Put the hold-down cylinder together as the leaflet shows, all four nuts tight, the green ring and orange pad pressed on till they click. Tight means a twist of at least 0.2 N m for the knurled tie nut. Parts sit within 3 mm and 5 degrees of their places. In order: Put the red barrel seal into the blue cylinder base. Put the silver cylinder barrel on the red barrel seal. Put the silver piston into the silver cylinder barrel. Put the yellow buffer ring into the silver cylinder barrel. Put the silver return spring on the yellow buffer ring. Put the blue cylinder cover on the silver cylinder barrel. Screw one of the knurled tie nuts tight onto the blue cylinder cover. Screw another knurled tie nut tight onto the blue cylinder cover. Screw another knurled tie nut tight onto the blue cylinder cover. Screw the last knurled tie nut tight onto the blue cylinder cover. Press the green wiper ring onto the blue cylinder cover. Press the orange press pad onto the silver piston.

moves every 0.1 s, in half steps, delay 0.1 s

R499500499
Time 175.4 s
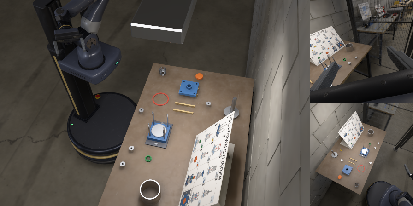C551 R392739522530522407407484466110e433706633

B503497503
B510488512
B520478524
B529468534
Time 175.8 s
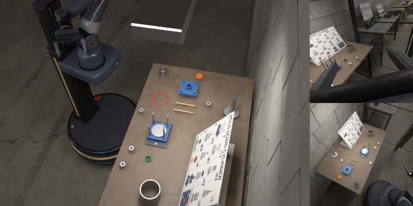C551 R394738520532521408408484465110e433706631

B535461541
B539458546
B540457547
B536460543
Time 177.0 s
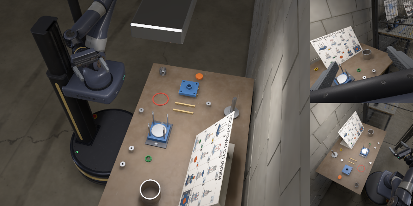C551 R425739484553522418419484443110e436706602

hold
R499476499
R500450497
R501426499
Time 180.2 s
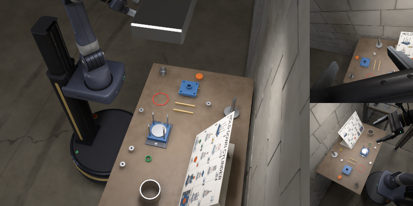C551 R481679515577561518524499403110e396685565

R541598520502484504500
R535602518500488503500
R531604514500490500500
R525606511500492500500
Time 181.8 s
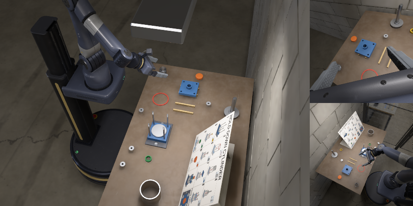C551 R496769523571563532541500409110e404683551

R499608499500502500500
R499610499
R500606500
R497600500
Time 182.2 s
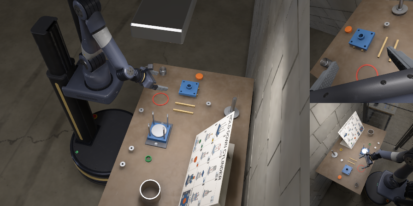C551 R496796523571563532541500409110e420686536

R497584500
R497564500
R500548500
R500524500
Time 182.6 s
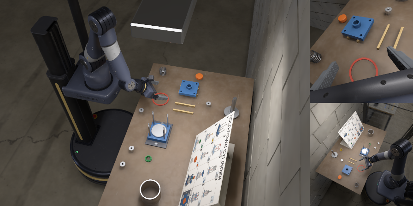C551 R496813523571563532541500409110e436694520

hold
hold
hold
hold
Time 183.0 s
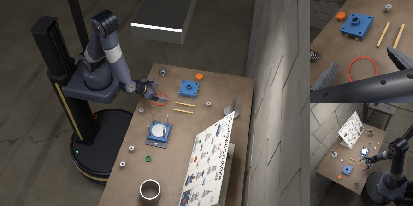C551 R496815523571563532541500409110e439696518

R496510507
R494522513
R493532517
R493538517499498501500
R494542513
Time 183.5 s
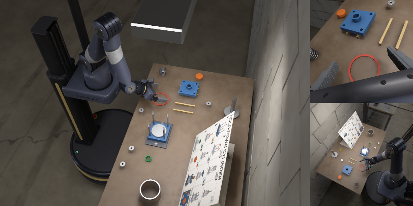C551 R495819525571563532541500409110e442699516

R498540506500500500500
R499536501
R499530499
R499522499
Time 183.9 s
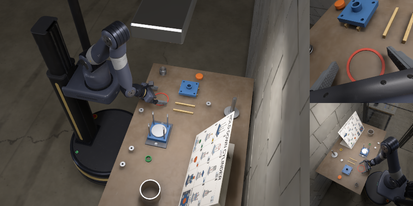C551 R494828527571563532541500409110e450706510

R499516499
R500508500
hold
hold
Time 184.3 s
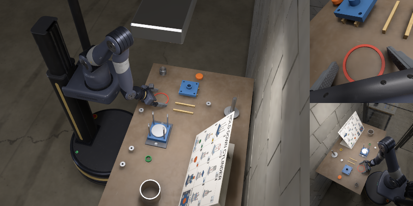C551 R494831527571563532541500409110e453710507

R497500500500500500469
hold
hold
R500498500
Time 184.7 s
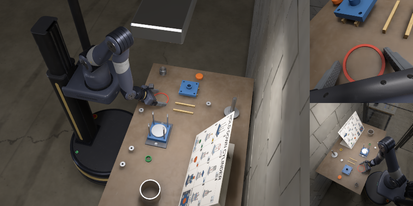C551 R494831527571563532541500409092e453710507

hold
hold
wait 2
R499484501
R500466500
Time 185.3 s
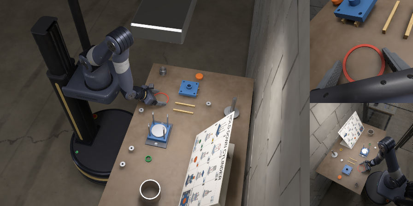C551 R494831527571563532541500409090e453710507

R499440499500502500500
R498420493500506500500
R499404483500510500500
R498400472500514500500
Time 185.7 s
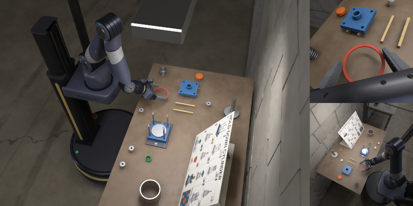C551 R494819526571563530539500408090e443699516

R497402455500520500500
R496408438500526500500
R498420421500532500500
R497434407500536500500
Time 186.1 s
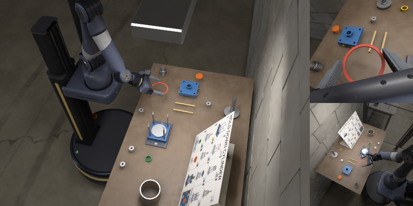C551 R494796514575564517523500403090e422687532

R495454397500536500500
R493470390500536500500
R493486387500536500500
R493500387499534501500
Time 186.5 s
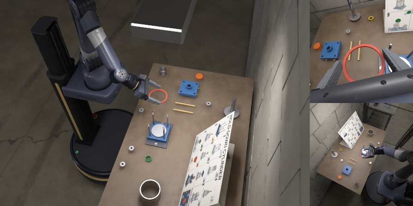C551 R493787492577564497496500400090e415685537

R494514398499530501500
R495524415500524500500
R495528437500516500500
R496526456500510500500
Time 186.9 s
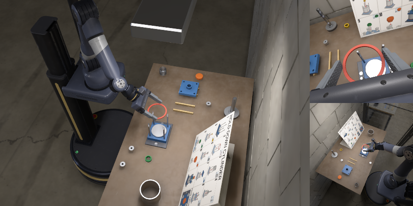C551 R492791471575564482476500403090e419687528

R497514479500506500500
hold
hold
hold
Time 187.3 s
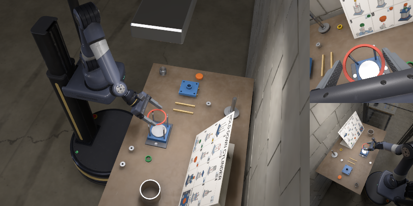C551 R491793467574564479473500404090e421689523

hold
R504504501
R508512499499498501500
R506530500
R503546500500498500500
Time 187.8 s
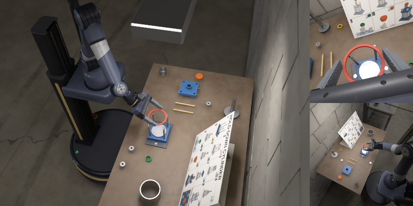C551 R492794467574564479473500404090e422690522

R500556500
R500558500
R499560501
R499558501
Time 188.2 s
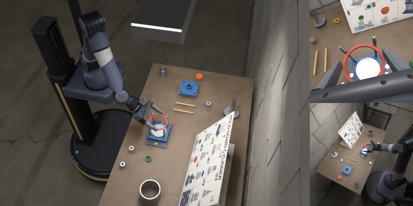C551 R493804467574564480474500403090e428695513

R497554500
R499544499
R500532500
R499522501
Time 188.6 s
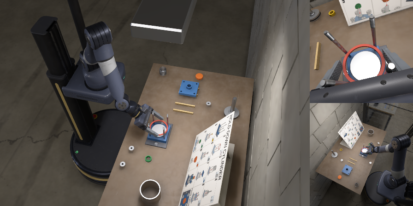C551 R493817467574564480474500403090e433701504

R499512501
hold
hold
hold
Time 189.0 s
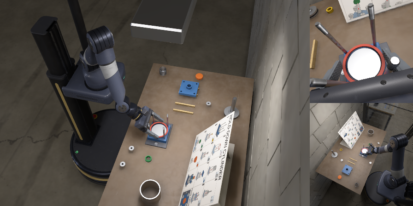C551 R493821467574564480474500403090e435703501

hold
hold
R499496501
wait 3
R500502500
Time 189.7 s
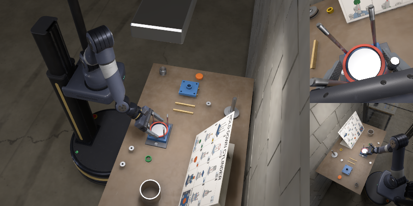C551 R493820467574564480474500403090e434703502

R500504500499500499500
R500506500
R499508499
R499508499
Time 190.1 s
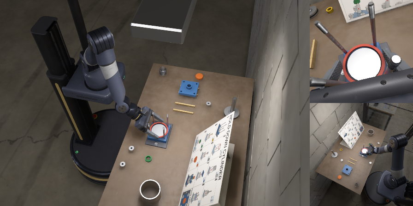C551 R493821467574564480474499403090e435704501

R499508501
R499508501
R499508501
R500506500
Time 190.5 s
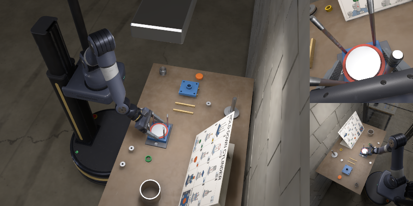C551 R493823467574564480474499403090e436705499

hold
hold
hold
R499500501500500500512
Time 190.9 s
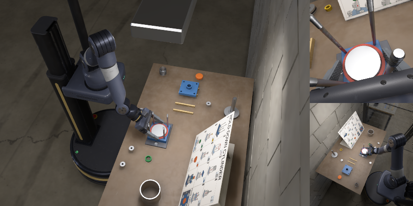C551 R493824467574564480474499403090e436706499

hold
hold
hold
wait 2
R500478500
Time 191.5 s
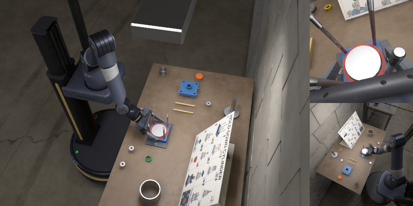C551 R493824467574564480474499403102e436706499

R500456500
R499436501
R499420501
R499410499
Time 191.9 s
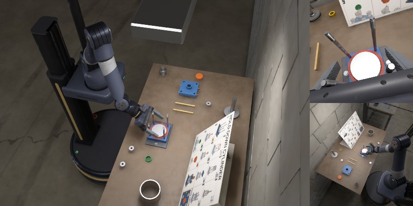C551 R493816467574564480474499403102e432700505

R499410499
R498434493
R499460483501502499508
R496470454501508499500
